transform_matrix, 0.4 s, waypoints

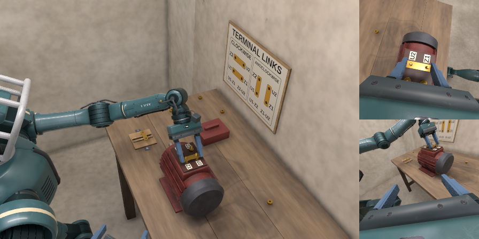R 297 -290 229, 57 75 -34, 81 -58 7, 110. L 597 -81 203, 0 -60 -80, -100 1 0, 59. Base. Camera 225 -825 1074, 31 70 -65, 92 -40 0
right matrix: 0.141 0.813 0.565 0.297 0.318 -0.578 0.751 -0.290 0.938 0.074 -0.340 0.229; gripper: 0.110
left matrix: -0.004 -1.000 -0.004 0.597 -0.803 0.005 -0.596 -0.081 0.596 0.001 -0.803 0.203; gripper: 0.059
base: 0.000 0.000 0.000

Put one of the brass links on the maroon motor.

left matrix: -0.004 -1.000 -0.004 0.597 -0.802 0.005 -0.598 -0.081 0.598 0.000 -0.802 0.197; gripper: 0.049
